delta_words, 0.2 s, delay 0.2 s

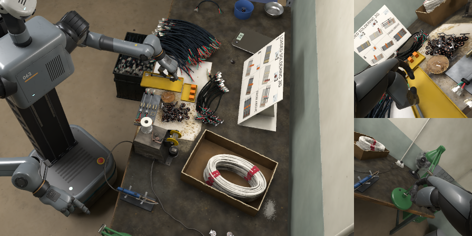R -329 1367 464, 23 96 -13, 85 -26 -46, 0, tips 35 77 94, 30 110 120, 6 40 64, -13 37 60. L 22 1523 1222, -2 100 0, -94 -2 34, 10, tips 17 -28 107, 26 -65 109, 6 -44 75, -13 -40 66. Base. Camera 2322, 4 84 54, 100 -4 0

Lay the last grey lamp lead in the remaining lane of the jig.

R right 0t500500500i500500499m500500500r500500500 L right 19 down 6 away 39 tipaway 1 ccw 14 tipright 1 open 1t500501500i500500500m500500500r500500500
